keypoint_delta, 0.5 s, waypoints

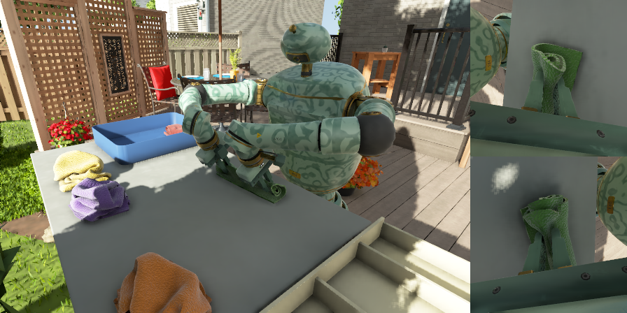R -25 394 831, 40 84 35, 62 -53 57, 11. L 100 395 714, 40 85 35, -63 53 -57, 15. Base. Camera 1232, 0 39 92, 100 -1 0

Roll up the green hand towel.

R497504496501498503495502497 L498502498504497503496503497 B500500500
